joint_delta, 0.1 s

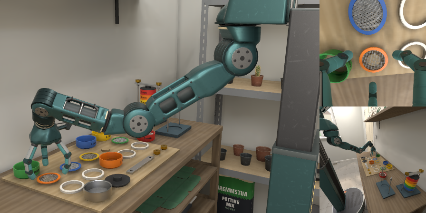R joints -36 51 59 -38 -95 -116, 578 280 51, 0 0 -100, -80 60 0, 92, tips 0 -54 152, 47 27 153, -47 27 153. Torso joints 637. Base. Camera -184 979 509, 45 -86 -25, -88 -47 2

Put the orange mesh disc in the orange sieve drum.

R501484504507523489490t500503500i497499499m503498499
